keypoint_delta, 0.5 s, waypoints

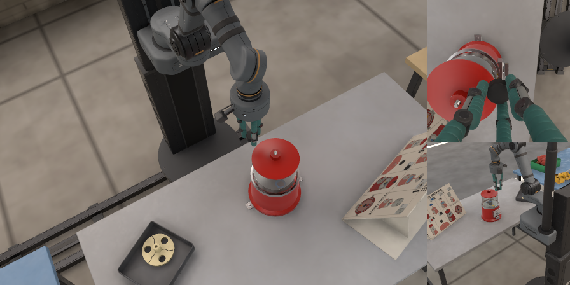R 0 1019 683, 0 100 1, -95 -1 33, 31. Base. Camera 1305, -9 83 55, 99 11 0

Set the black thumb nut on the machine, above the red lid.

R562498456486500498514500502 B500500500
